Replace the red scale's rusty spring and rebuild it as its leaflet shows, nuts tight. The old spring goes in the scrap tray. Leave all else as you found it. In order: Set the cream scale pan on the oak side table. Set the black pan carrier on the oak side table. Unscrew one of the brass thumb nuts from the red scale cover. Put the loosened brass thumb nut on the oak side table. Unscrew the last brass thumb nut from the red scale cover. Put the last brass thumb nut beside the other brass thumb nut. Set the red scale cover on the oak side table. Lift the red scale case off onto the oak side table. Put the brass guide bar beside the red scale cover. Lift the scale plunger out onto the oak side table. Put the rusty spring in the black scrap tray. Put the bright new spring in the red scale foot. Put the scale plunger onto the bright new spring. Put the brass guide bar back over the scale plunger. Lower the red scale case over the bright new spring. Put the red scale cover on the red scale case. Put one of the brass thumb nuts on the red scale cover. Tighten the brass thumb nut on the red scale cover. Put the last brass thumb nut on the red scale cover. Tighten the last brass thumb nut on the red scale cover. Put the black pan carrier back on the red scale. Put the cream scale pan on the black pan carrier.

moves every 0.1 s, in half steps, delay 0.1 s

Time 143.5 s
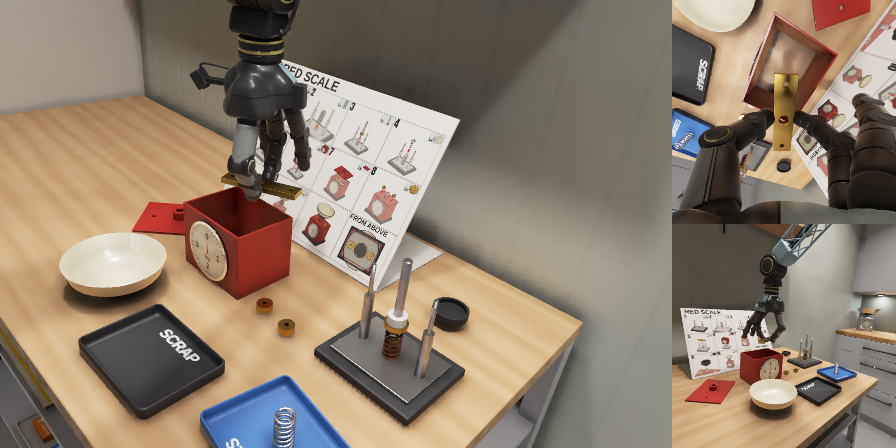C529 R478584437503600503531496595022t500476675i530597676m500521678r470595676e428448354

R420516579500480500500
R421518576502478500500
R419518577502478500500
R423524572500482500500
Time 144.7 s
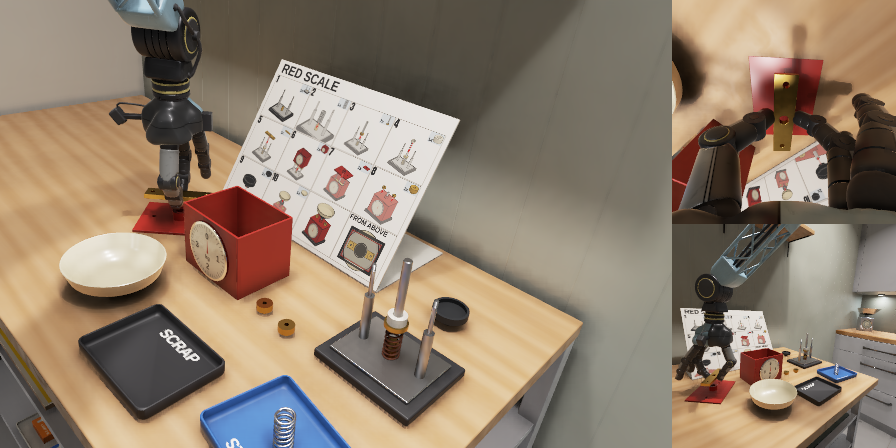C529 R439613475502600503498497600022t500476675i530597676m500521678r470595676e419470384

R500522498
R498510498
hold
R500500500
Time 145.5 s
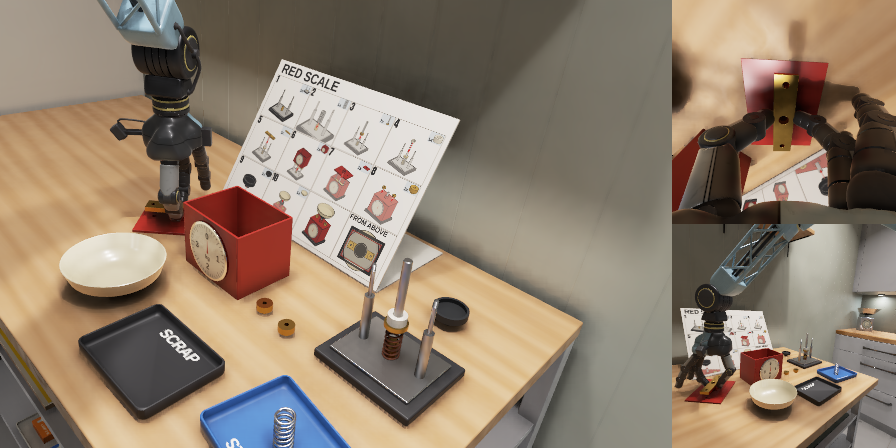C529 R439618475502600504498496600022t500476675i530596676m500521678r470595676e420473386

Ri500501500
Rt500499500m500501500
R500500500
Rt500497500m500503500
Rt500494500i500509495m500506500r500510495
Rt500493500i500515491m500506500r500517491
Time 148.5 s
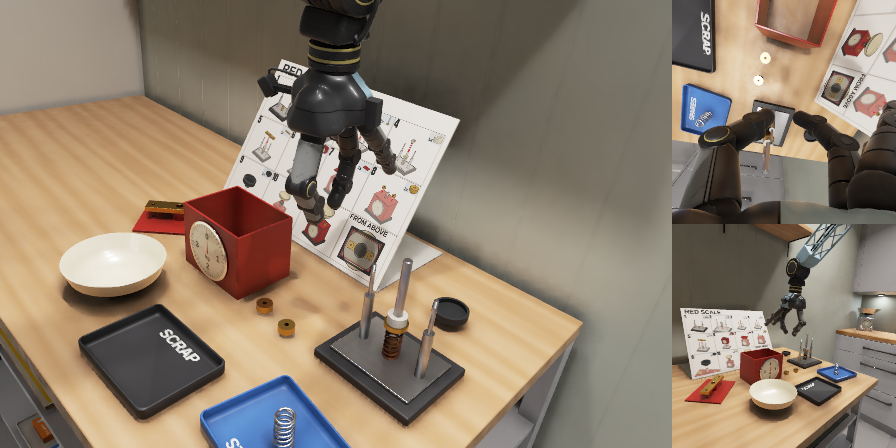C529 R507578410504600505554493584024t500475676i530625657m500522678r470624657e434445340

R579484426500520500500
R579484424500520500500
R573484428500518500500
R558488442500514500500
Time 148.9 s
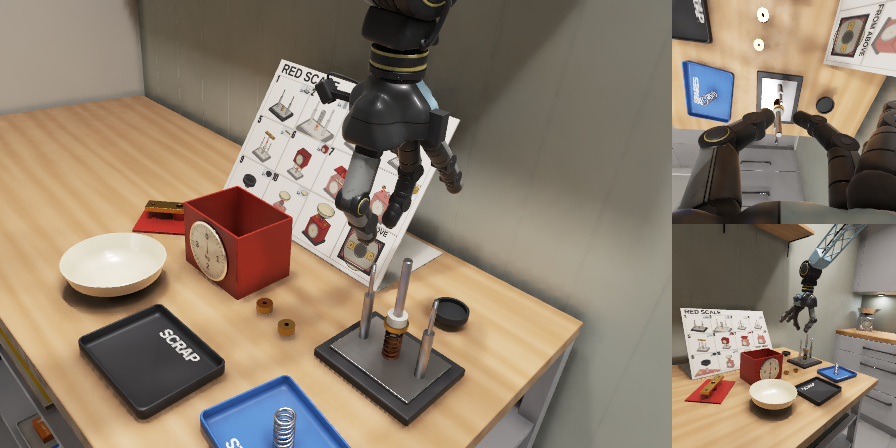C529 R523575394504600505565493575024t500475676i530625657m500522678r470624657e439445334

R540494462500510500500
R520498480
hold
R500498500500500498500
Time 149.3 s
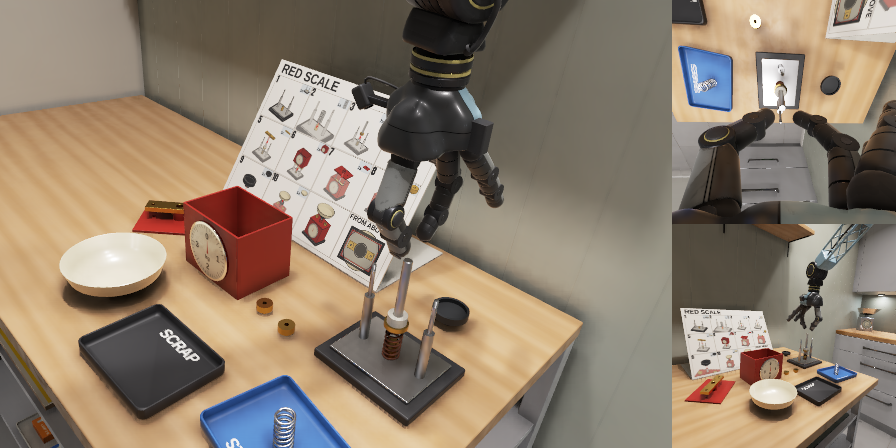C529 R530574387504600505570493571024t500475676i530625657m500522678r470624657e442446330

hold
hold
R498522502
R498546502
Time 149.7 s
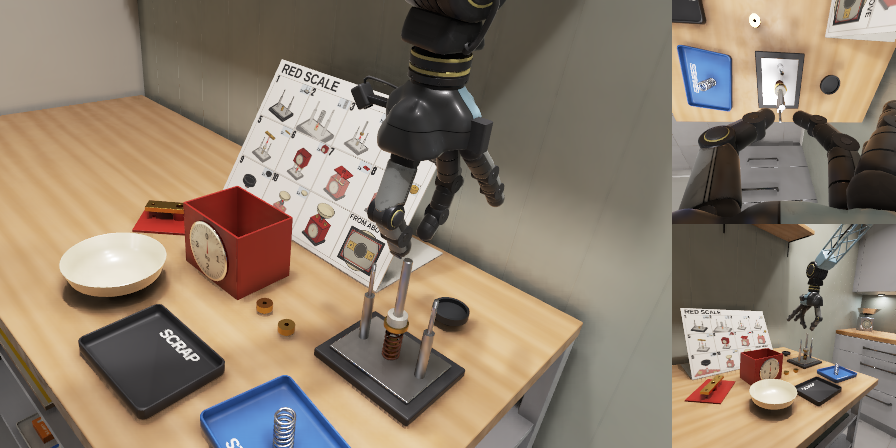C529 R530574387505600505570493571024t500475676i530625657m500522678r470624657e442446330

R498562500
R500560500
R498552498
R498546500t500502500m500499500
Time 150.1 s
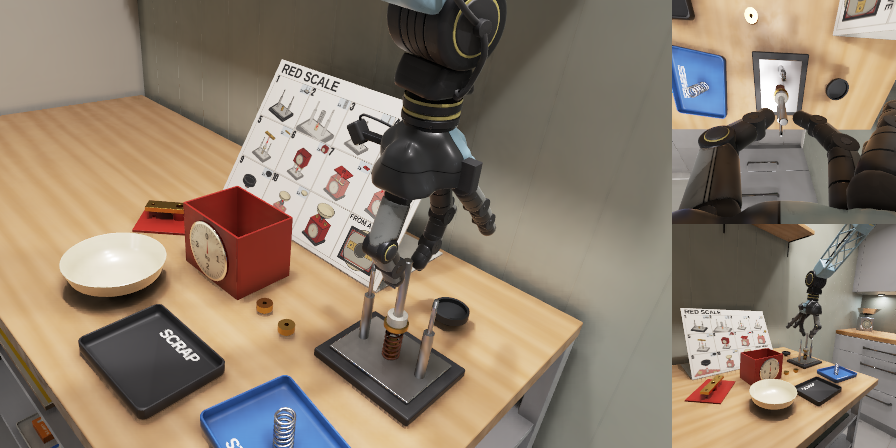C529 R530587387505600505570493571024t500475676i530625657m500522678r470624657e447451333

R500534500t500505500m500496500
R500524500
R500512500t500505500m500496500
R498504500500498500500t500505500m500496500
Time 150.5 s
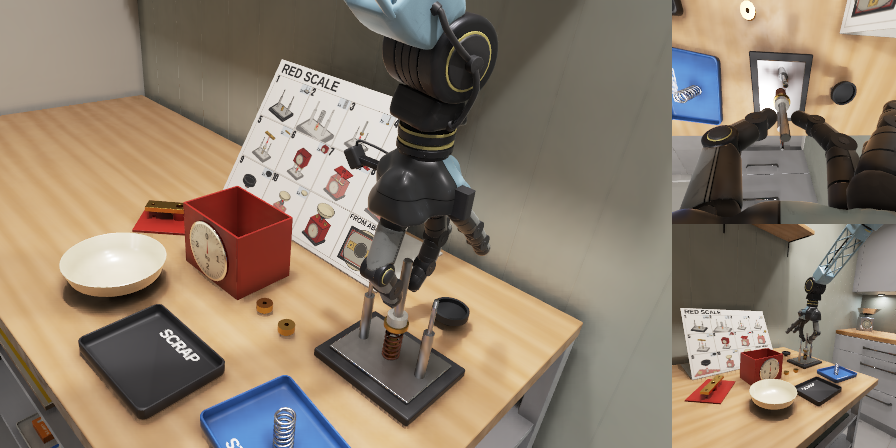C529 R530592387505600505570493571017t500479676i530625657m500519678r470624657e449453334

Rt500505500m500496500
Rt500505500m500496500
Rt500505500m500496500
Rt500502499m500497499
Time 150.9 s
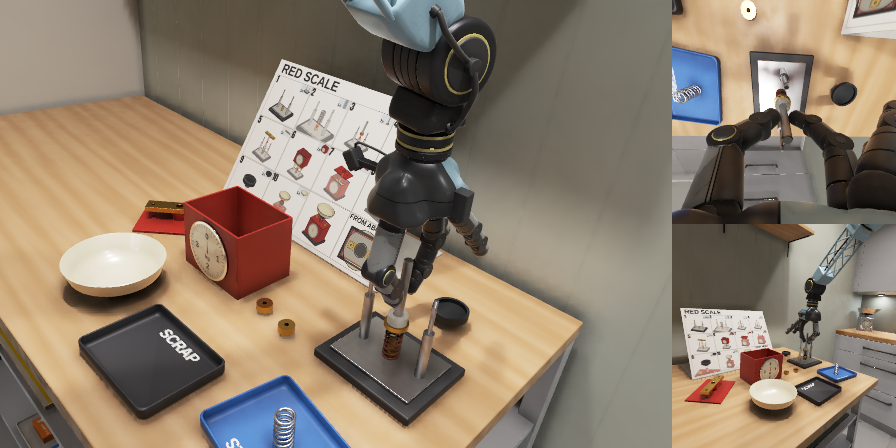C529 R530592387505600505569493572009t500483676i530625657m500516678r470624657e449453334

R500500500t500506497i500496503m500490496r500495504
Rt500509495i500493506m500484492r500493506
Rt500511495i500493506m500483492r500493506
Ri500492506m500483493r500492506
Ri500492506r500492506
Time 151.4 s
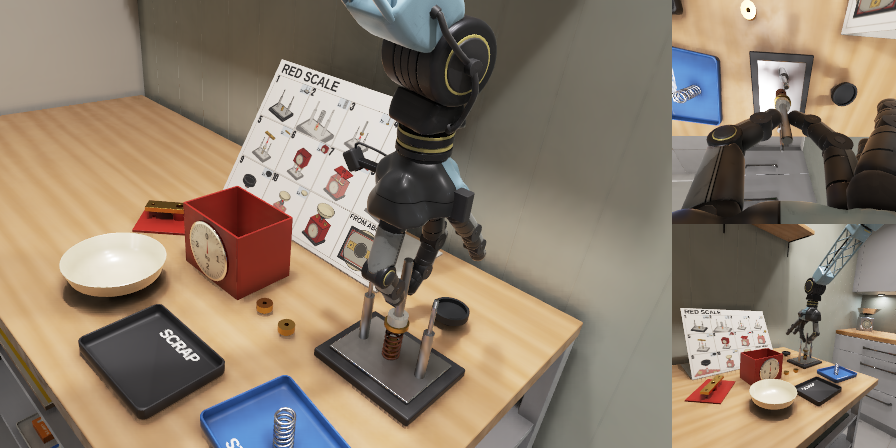C529 R530592387505600505569493572007t500485675i530619662m500514677r470619662e449453334

Ri500492506r500492506
Ri500492505r500492505
R500496500i500492505r500492505
R500490500i500492505r500492505
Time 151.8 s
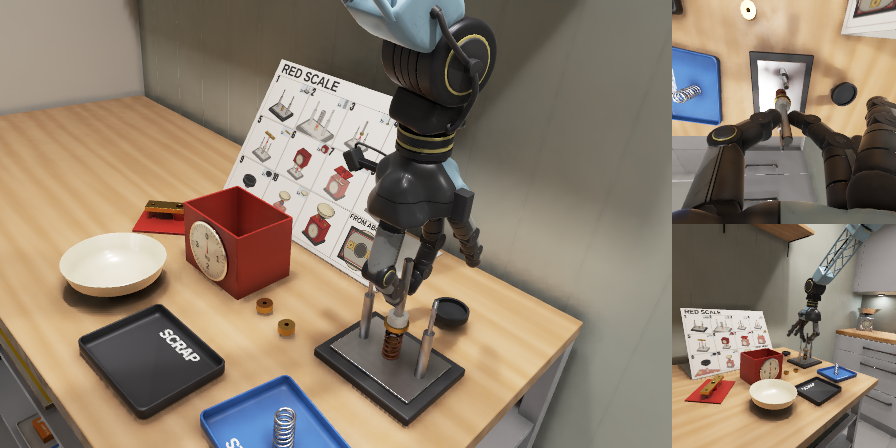C529 R530592387505600505569493572006t500485675i530610668m500514677r470610669e449453334

R500480500i500492505r500492505
R500472500
R500468500
R500478500
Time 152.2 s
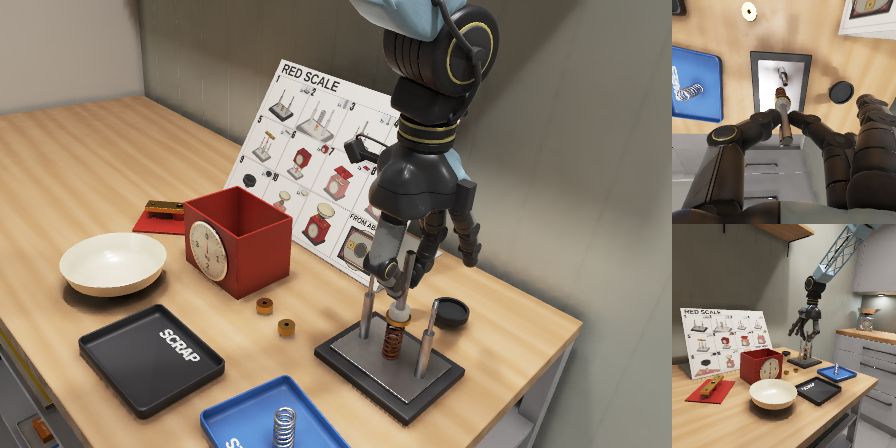C529 R530589387505600505569493572006t500485675i530601674m500514677r470600674e448452334

hold
R500498500
hold
R498492500
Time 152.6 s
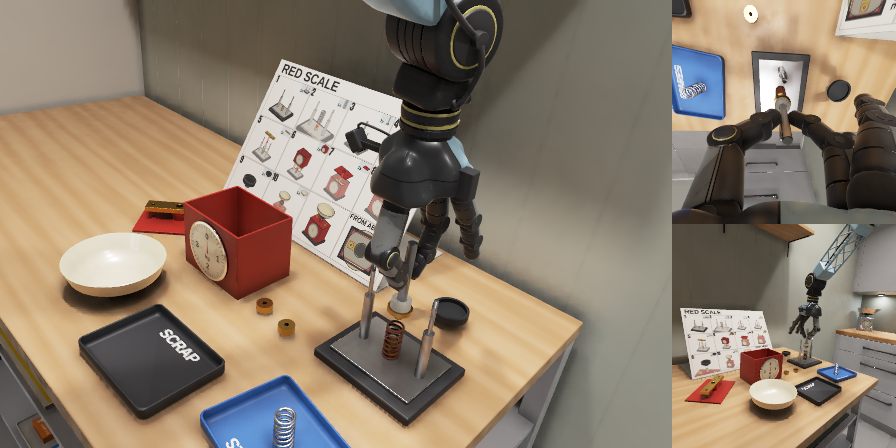C529 R530587387505600505569493572006t500485675i530599675m500514677r470599675e447451333

R488468499500498500500
R478440500500496500500
R468420499500494500500
R464420500500494502500
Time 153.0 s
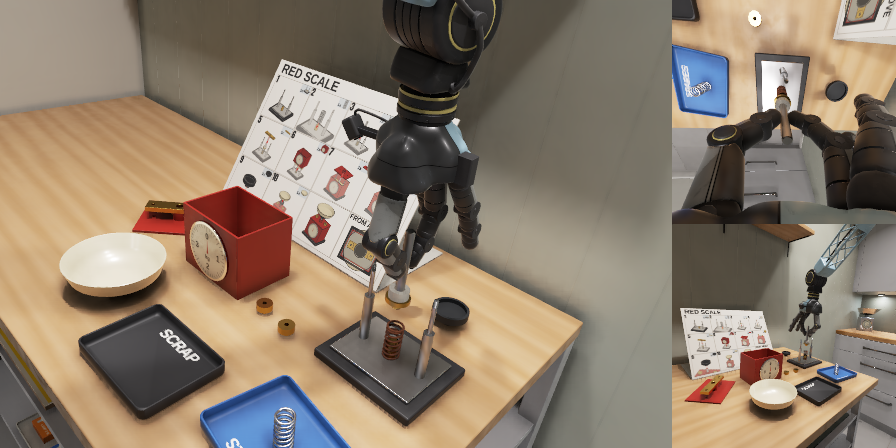C529 R528581387505600505568493573006t500485675i530599675m500514677r470599675e443448332

R462444500500494502500
R458472500500492502500
R450510499500490502500
R442534500500490502500
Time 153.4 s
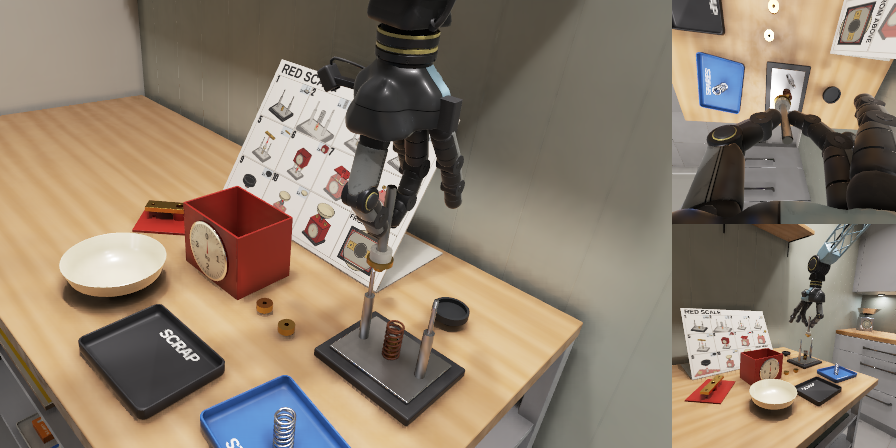C529 R520569387504600506565493576006t500485675i530599675m500514677r470599675e435440328

R428558499500488504500
R418570500500486504500
R415580499500486502500e500502500
R421586498502486502500e509508505
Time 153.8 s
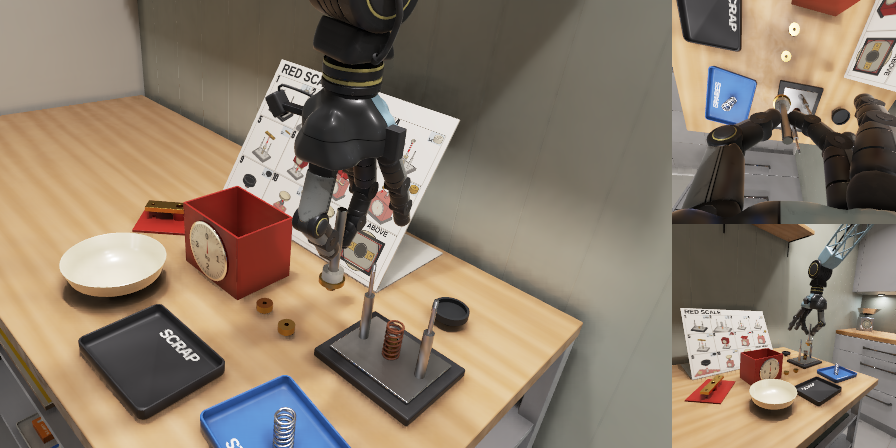C529 R506579387502600506558494581006t500485675i530599675m500514677r470599675e432439328

R431590497502486502500e518516514
R443590498500490502500e524522522
R462578500500494500500
R482558500
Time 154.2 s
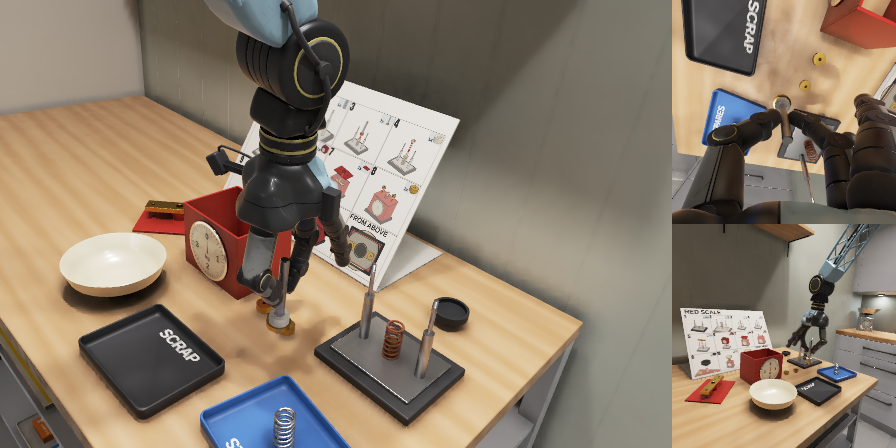C529 R492598387501600507550494586006t500485675i530599675m500514677r470599675e435442331

R494538499500498500500
R498526498
hold
R500502500
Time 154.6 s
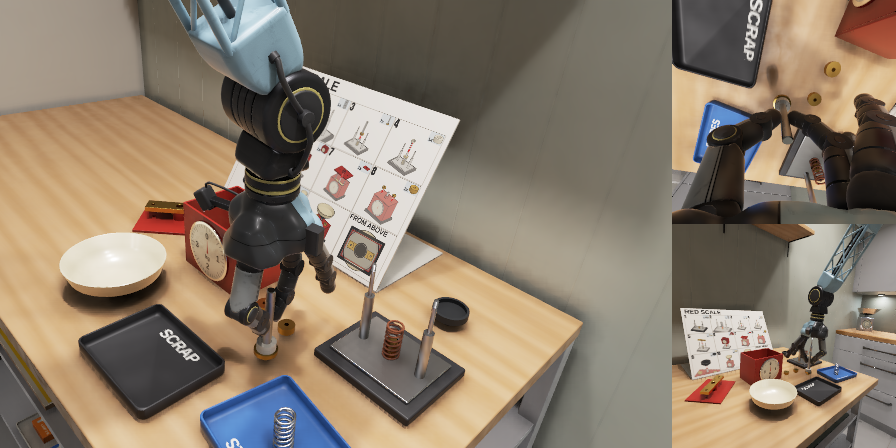C529 R489608387500600507549494587006t500485675i530599675m500514677r470599675e439446334

hold
hold
R500500500t500508497m500488495
Rt500503499m500496499
Rt500499500m500501500
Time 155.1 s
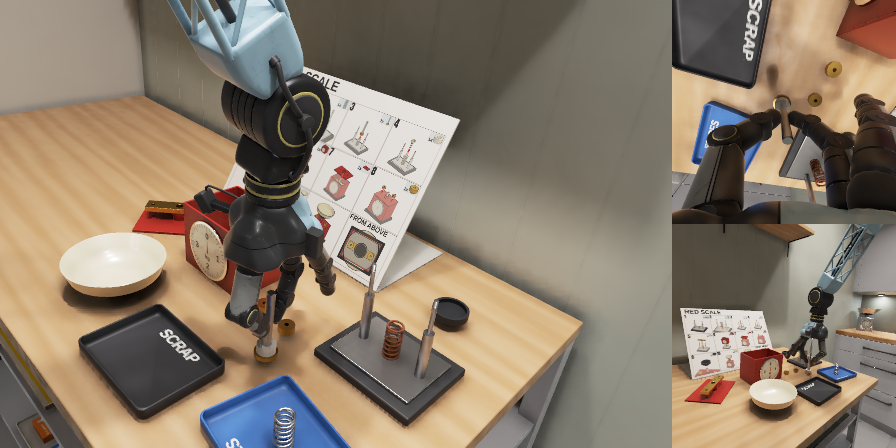C529 R489608387501600507549494587006t500485675i530599675m500514677r470599675e439446334

hold
R500500500t500499500
Rt500499500m500500499
Rt500497500m500503500
R500486500m500502500
R500456500t500493500i500507496m500506500r500507496
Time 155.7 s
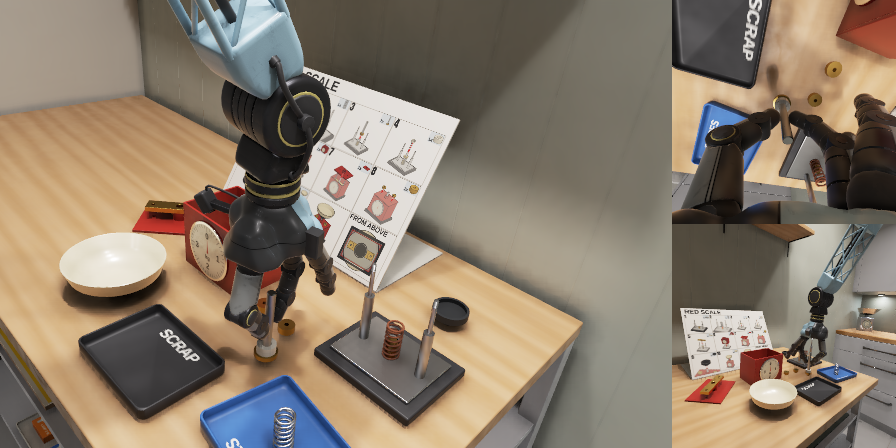C529 R489608387500600507549494587012t500482676i530599675m500518677r470599675e439446334

R500426500t500491500i500514491m500508500r500514491
R502408500t500491500i500514491m500508500r500515491
R514412501500502500500t500493500i500514490r500514490
R536430500500506500500i500513490r500513490
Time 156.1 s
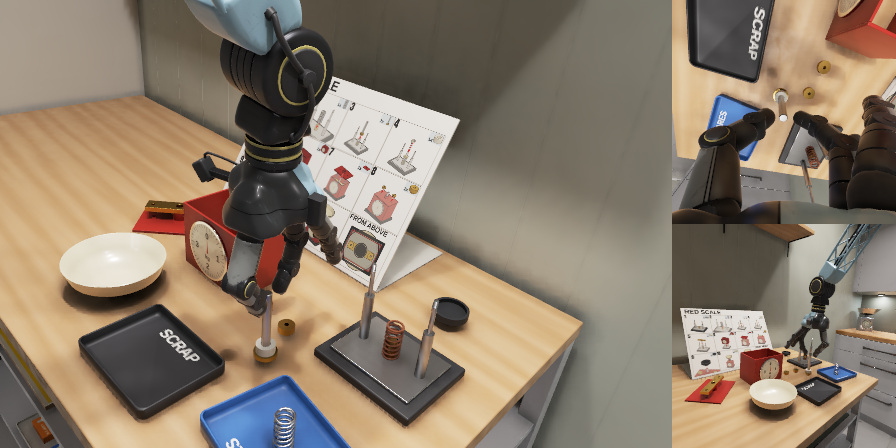C529 R489595387501600507549494587027t500474676i530610668m500524677r470610668e432440329

R564454501498512500500i500511491r500506495
R593472501496518500500r500506495
R607480501496520500500r500505496
R607486501498520500500r500505496
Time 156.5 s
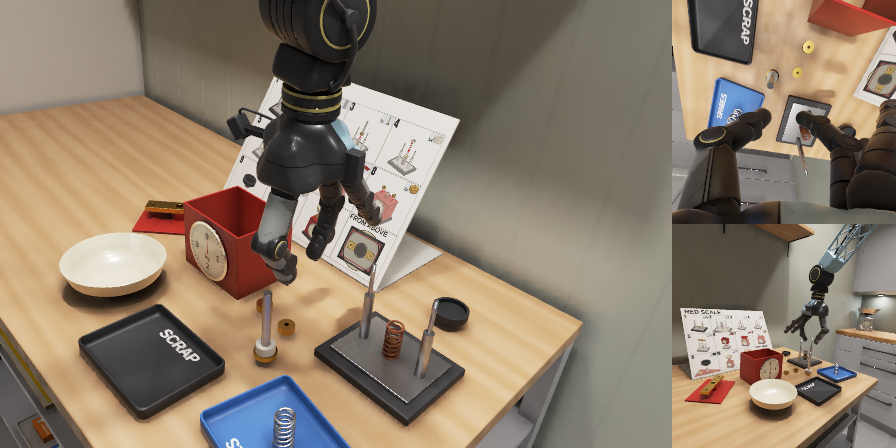C529 R501584387502600506555494583033t500471676i530623658m500527678r470619662e432439328

R593494501498516498500r500505496
R570506501498512498500
R552526501500510498500
R544556499500508498500
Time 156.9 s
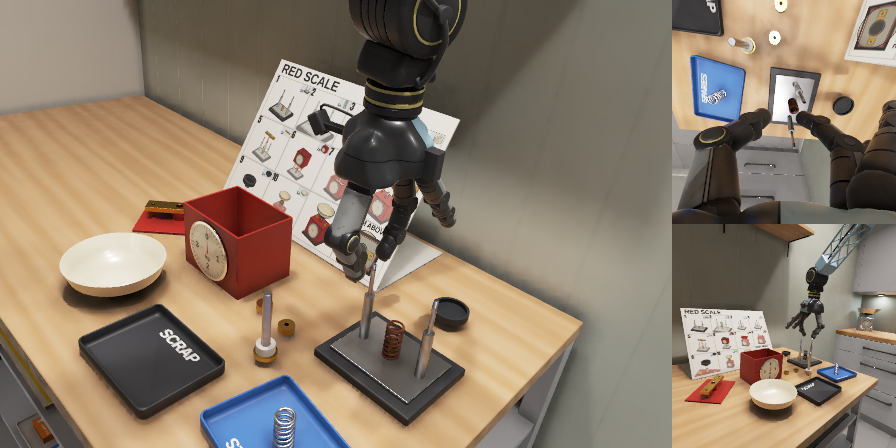C529 R520583387502600504565496576033t500470676i530624657m500527678r470624658e441446331

R540574500500508498500
R534572502500506498500
R526552501500504498500
R512524499500502498500
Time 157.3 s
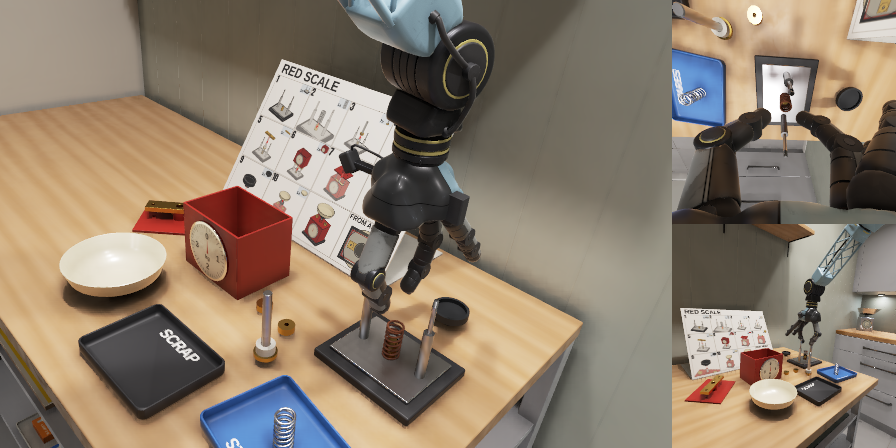C529 R529595387502600503569496572033t500470676i530624657m500527678r470625657e450455335

R502506500
hold
hold
R500520500
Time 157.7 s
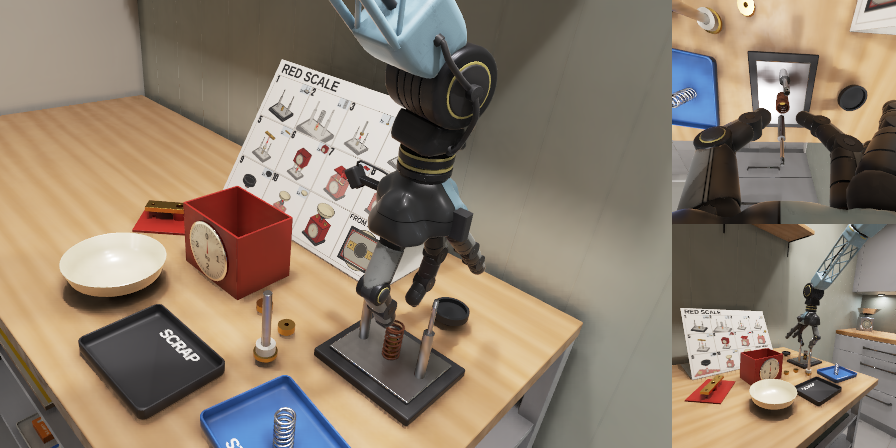C529 R530598387503600503570496572033t500470676i530624657m500527678r470625657e452457337

R500538500
R500546500
R500540500500502500500t500501500m500499500
R500528498t500505500m500496500
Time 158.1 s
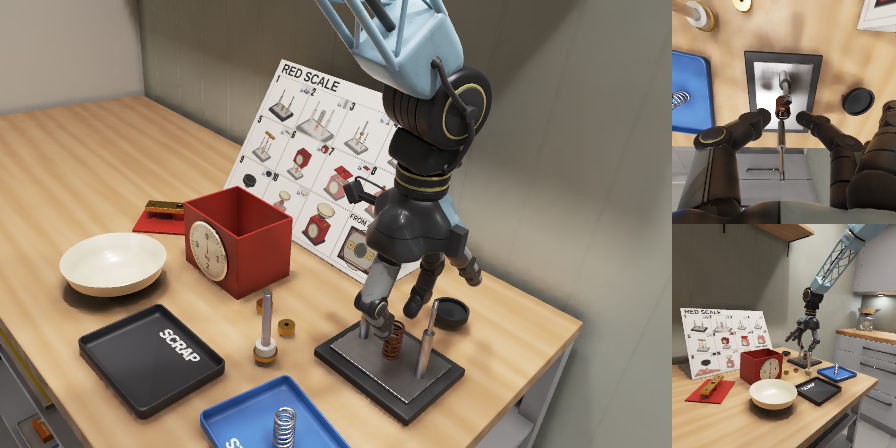C529 R530605387503600503570496572033t500470676i530624657m500527678r470625657e454460338

R500520498t500508500m500492500
R500510500t500511500m500490500
R500504500500498498500t500502499m500497499r500499501
Rt500504499i500495504m500494498r500496503
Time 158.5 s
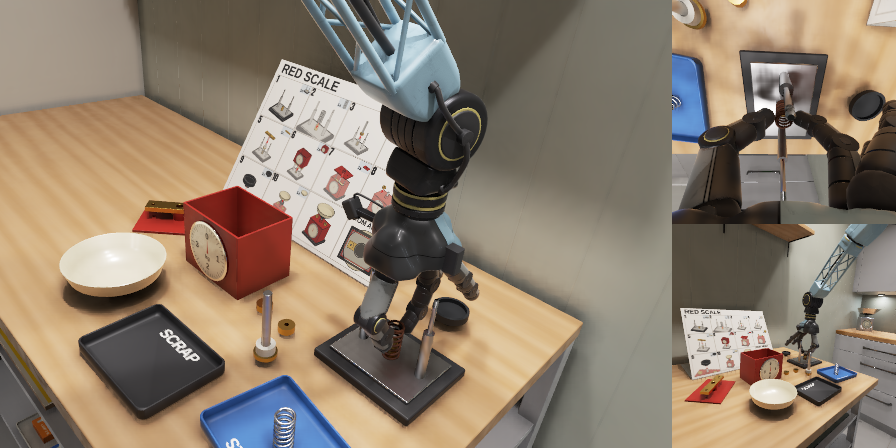C529 R530609387503600503570496571021t500476676i530624657m500521678r470625657e456463339

R500500500t500506497i500493506m500489496r500493506
Ri500492506m500490497r500493506
Rt500507498i500492506m500490497r500492506
R500496500t500507498i500492506r500492506
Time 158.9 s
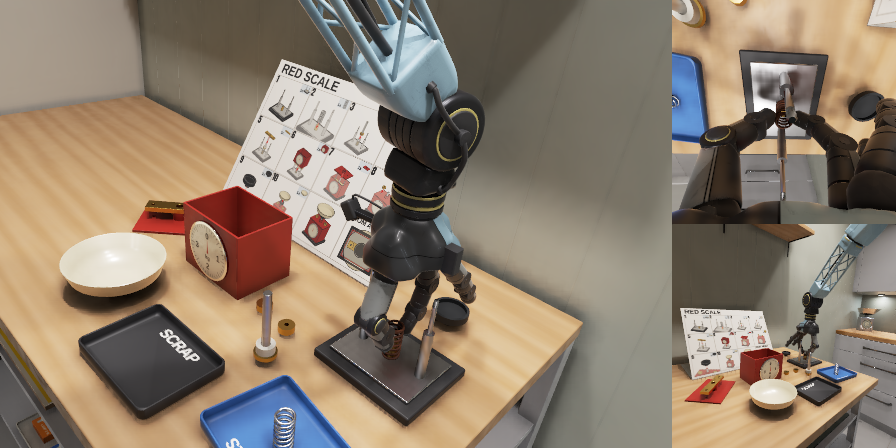C529 R530609387503600503570496572019t500477675i530618662m500520677r470619662e456462339

R500482500i500492505r500492506
R498462500i500492505r500492505
R494434499i500492505m500489496r500492505
R488414499i500492505r500493504
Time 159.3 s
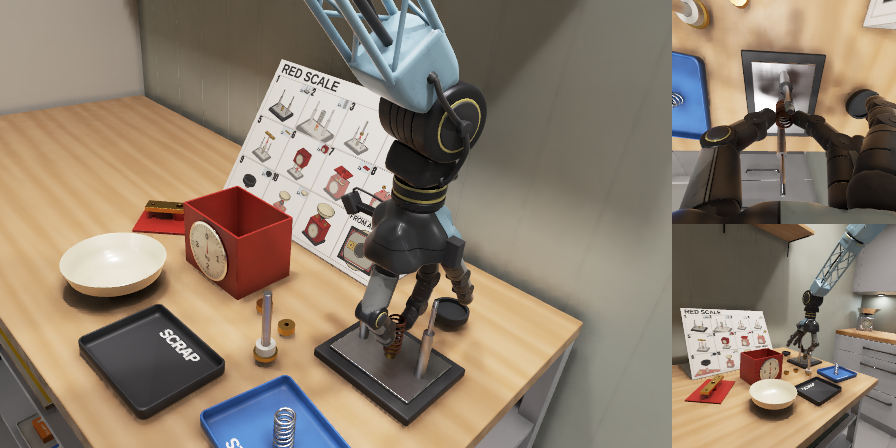C529 R530606387504600503570495572019t500478675i530608669m500520677r470610669e454460338

R478402498i500492505r500493504e457448470
R468410497i500491504r500494503e455448470
R461432496e456456478
R454458499500500502500i500495502r500496502e459464488
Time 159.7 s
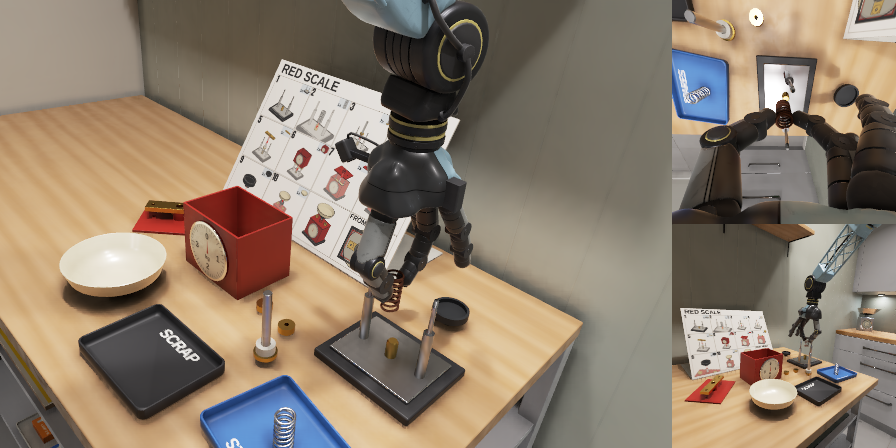C529 R526588386504600503570495572019t500478675i530599674m500520677r470601674e445450333

R433482497r500496502
R413494493
R396502491
R391504491
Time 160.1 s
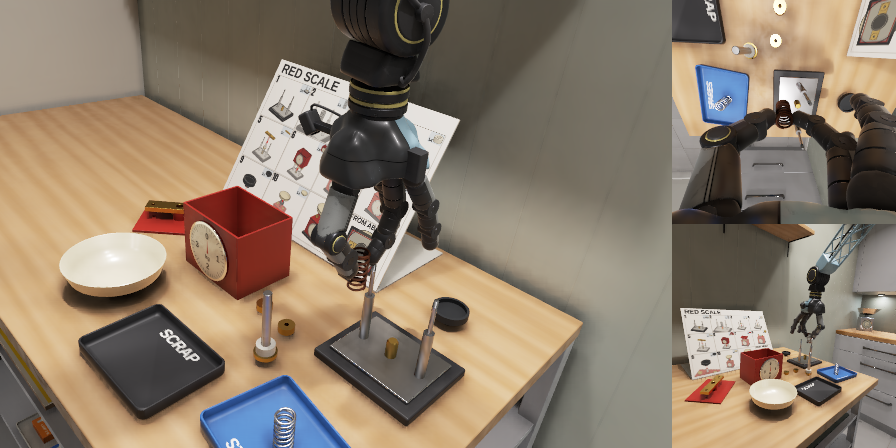C529 R513582386504600504570495572019t500478675i530595676m500520677r470597676e436442331

R391506491
R391508491
R391514491
R395524491
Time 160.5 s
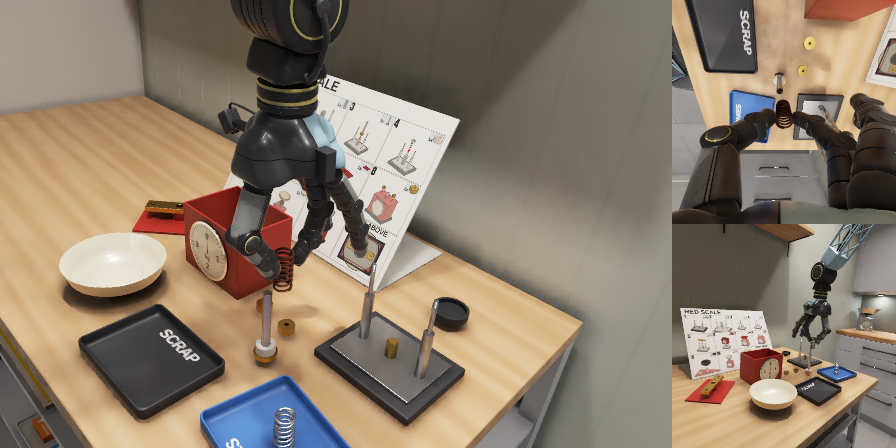C529 R488584384504600504570495572019t500478675i530594676m500520677r470596676e420433328

R398536490
R403548492
R411562493
R423570494
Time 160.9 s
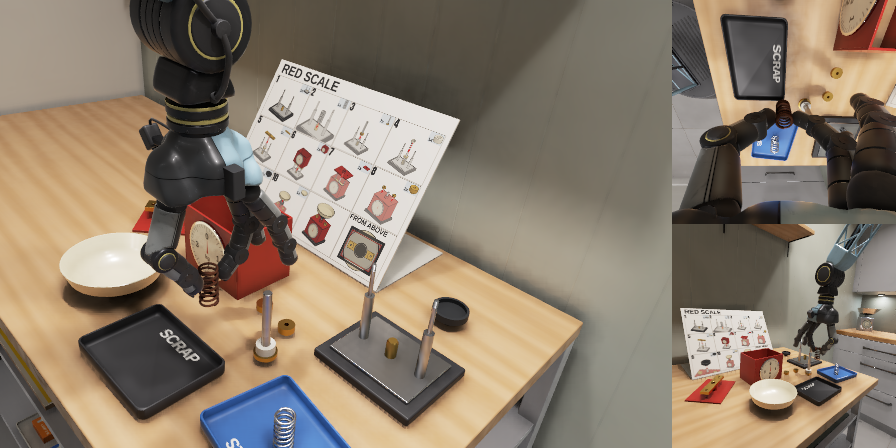C529 R469591382504600504570495572019t500478675i530594676m500520677r470596676e415431329

R441568496
R458556498500500500500
R478530498
R492510499
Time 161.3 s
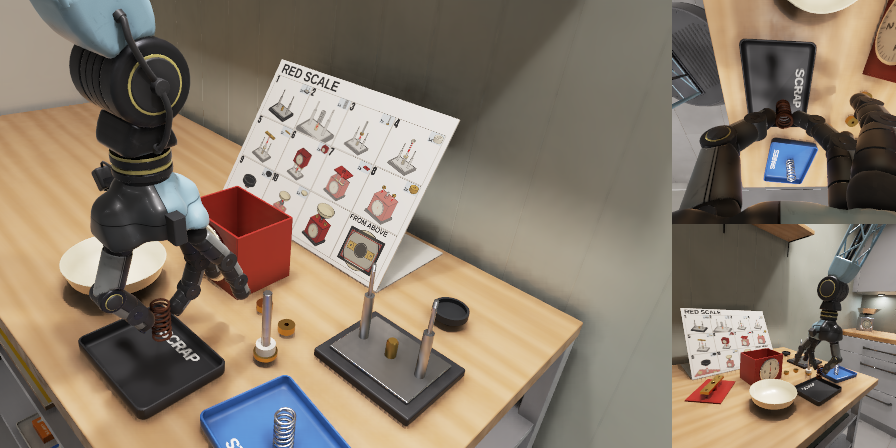C529 R457604381503600503570495572019t500478675i530594676m500520677r470596676e416434336

hold
hold
R500500500
hold
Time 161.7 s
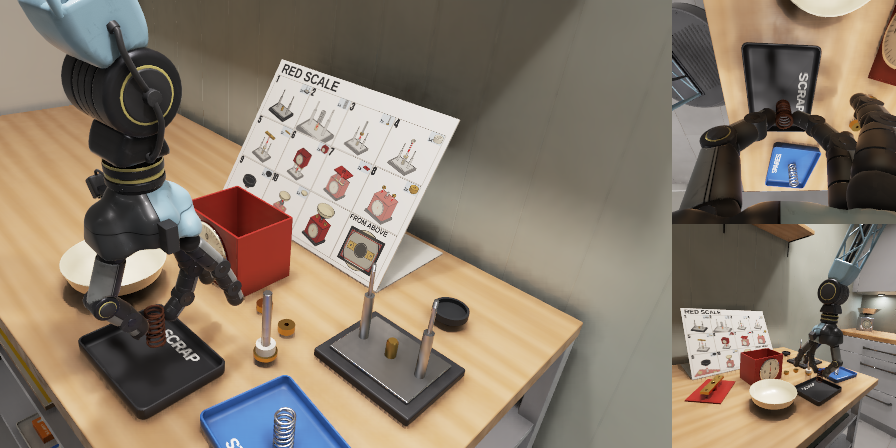C529 R456606381503600503570495572019t500478675i530594676m500520677r470596676e417435337

R500510498
R500526498502500496500
R500536496
R500532498
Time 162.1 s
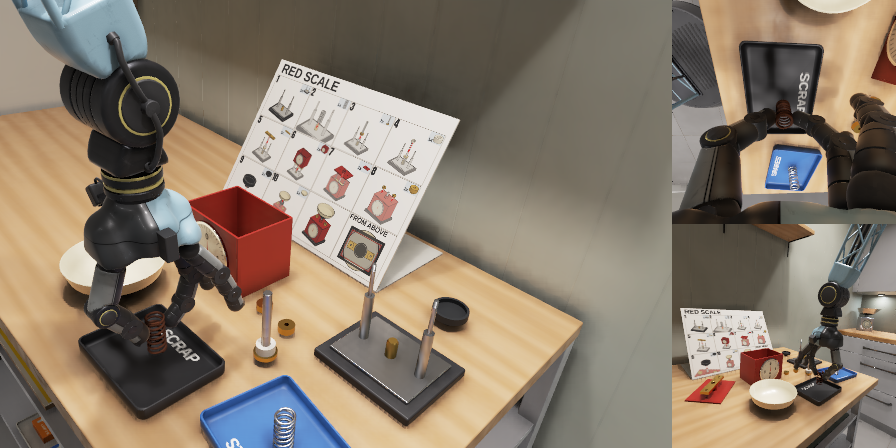C529 R456609381505600504570494572019t500478675i530594676m500520677r470596676e418436339

R500524498
R500518500
R498512500
R500506500
